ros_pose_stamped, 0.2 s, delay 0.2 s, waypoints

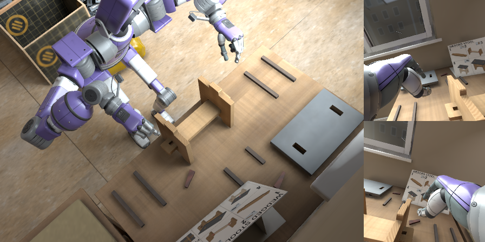R 534 -189 260, 42 34 -84, 91 -16 39, 19, tips 15 23 125, 15 71 126, 6 43 74, -10 40 66. L 533 192 262, 42 -33 -84, -91 -16 -39, 18, tips 15 -23 124, 15 -70 125, 6 -43 74, -10 -40 66. Base. Camera 1064 -391 1332, -40 24 -89, 69 72 -12
right_pose: {position: {x: 0.5344, y: -0.1886, z: 0.2603}, orientation: {x: 0.707, y: 0.650, z: 0.280, w: 0.017}}
right_gripper: {position: 0.0187}
right_thumb: {thumb_x: 0.0148, thumb_y: 0.0233, thumb_z: 0.1247}
right_index: {index_x: 0.0149, index_y: 0.0706, index_z: 0.1256}
right_middle: {middle_x: 0.0064, middle_y: 0.0434, middle_z: 0.0740}
right_ring: {ring_x: -0.0100, ring_y: 0.0401, ring_z: 0.0662}
left_pose: {position: {x: 0.5334, y: 0.1922, z: 0.2624}, orientation: {x: -0.707, y: 0.650, z: -0.279, w: 0.021}}
left_gripper: {position: 0.0183}
left_thumb: {thumb_x: 0.0148, thumb_y: -0.0235, thumb_z: 0.1241}
left_index: {index_x: 0.0150, index_y: -0.0701, index_z: 0.1252}
left_middle: {middle_x: 0.0061, middle_y: -0.0434, middle_z: 0.0745}
left_ring: {ring_x: -0.0100, ring_y: -0.0402, ring_z: 0.0658}
base: {forward: 0.0000, left: 0.0000, turn_left: 0.000}

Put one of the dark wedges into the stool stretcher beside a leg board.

right_pose: {position: {x: 0.5341, y: -0.1890, z: 0.2612}, orientation: {x: 0.707, y: 0.651, z: 0.276, w: 0.015}}
right_gripper: {position: 0.0189}
right_thumb: {thumb_x: 0.0147, thumb_y: 0.0223, thumb_z: 0.1250}
right_index: {index_x: 0.0148, index_y: 0.0709, index_z: 0.1256}
right_middle: {middle_x: 0.0063, middle_y: 0.0434, middle_z: 0.0735}
right_ring: {ring_x: -0.0099, ring_y: 0.0401, ring_z: 0.0663}
left_pose: {position: {x: 0.5329, y: 0.1924, z: 0.2623}, orientation: {x: -0.707, y: 0.649, z: -0.279, w: 0.021}}
left_gripper: {position: 0.0185}
left_thumb: {thumb_x: 0.0148, thumb_y: -0.0232, thumb_z: 0.1242}
left_index: {index_x: 0.0149, index_y: -0.0704, index_z: 0.1252}
left_middle: {middle_x: 0.0061, middle_y: -0.0434, middle_z: 0.0746}
left_ring: {ring_x: -0.0100, ring_y: -0.0402, ring_z: 0.0659}
base: {forward: 0.0005, left: 0.0009, turn_left: -0.003}
